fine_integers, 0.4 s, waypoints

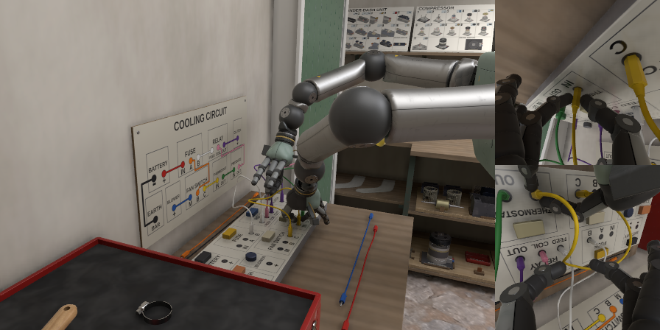R 646 -36 129, 14 49 -86, 5 87 50, 30, tips 0 -24 140, 23 92 138, 0 23 144, -23 92 138. L 558 -36 54, 18 -52 -83, 89 45 -9, 8, tips 0 12 144, 23 -79 145, 0 -13 147, -23 -78 145. Base. Camera 381 1023 544, 29 -91 -29, -95 -30 1
64551,-3596,12949,1304,29171,7704,2977,0,-2400,14019,2303,9155,13773,0,2347,14354,-2303,9151,13776,55785,-3625,5430,13612,22740,-5179,789,0,1241,14414,2303,-7922,14464,0,-1319,14727,-2303,-7841,14453,0,0,0

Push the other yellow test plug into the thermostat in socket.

64634,-3460,13375,1441,29688,5491,7027,0,-4335,14488,2303,10255,12873,0,4401,14660,-2303,10251,12876,54046,2062,9294,13609,22738,-5173,1925,0,2047,14448,2303,-9236,13768,0,-1913,14604,-2303,-9238,13654,5,-2,0
